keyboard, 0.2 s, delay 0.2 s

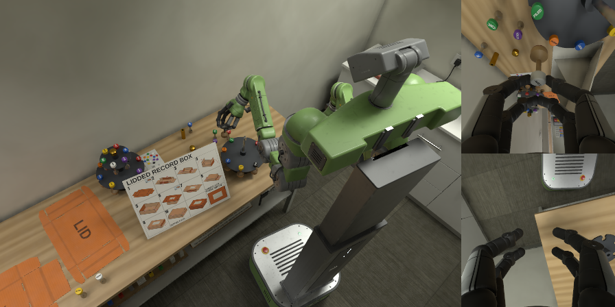R 537 1176 1087, 0 100 0, -90 0 -44, 46, tips 18 -31 146, 18 31 147, -18 31 147, -18 -31 147. L 2 1088 1010, -54 81 -25, 41 0 -91, 16, tips 18 16 146, 18 -16 146, -18 -5 142, -18 5 142. Base. Camera 1324, 3 79 61, 100 -4 0

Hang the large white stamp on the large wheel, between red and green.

L> d41 f19 w31 x14
